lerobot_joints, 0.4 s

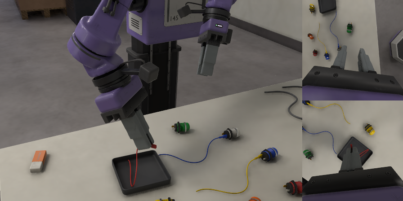R joints 127 1 -41 79 88 -74 99, 606 -425 938, 36 28 -89, 62 -78 0, 3. L joints 114 2 77 92 -67 -65 173, 461 -174 981, 30 -37 -88, -82 36 -43, 33. Torso joints 693. Camera 1046 -654 1302, -77 42 -48, 48 88 1
{"right_j1.pos": 126.9, "right_j2.pos": 0.7, "right_j3.pos": -41.3, "right_j4.pos": 79.3, "right_j5.pos": 88.0, "right_j6.pos": -74.1, "right_j7.pos": 99.4, "right_grip.pos": 3, "left_j1.pos": 113.9, "left_j2.pos": 2.5, "left_j3.pos": 76.9, "left_j4.pos": 91.9, "left_j5.pos": -66.9, "left_j6.pos": -64.5, "left_j7.pos": 172.5, "left_grip.pos": 35, "t1.pos": 693.2}

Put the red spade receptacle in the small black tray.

{"right_j1.pos": 126.2, "right_j2.pos": 0.9, "right_j3.pos": -40.9, "right_j4.pos": 79.6, "right_j5.pos": 88.3, "right_j6.pos": -73.0, "right_j7.pos": 98.2, "right_grip.pos": 0, "left_j1.pos": 113.8, "left_j2.pos": 2.5, "left_j3.pos": 76.9, "left_j4.pos": 91.9, "left_j5.pos": -66.9, "left_j6.pos": -64.5, "left_j7.pos": 172.5, "left_grip.pos": 35, "t1.pos": 693.2}
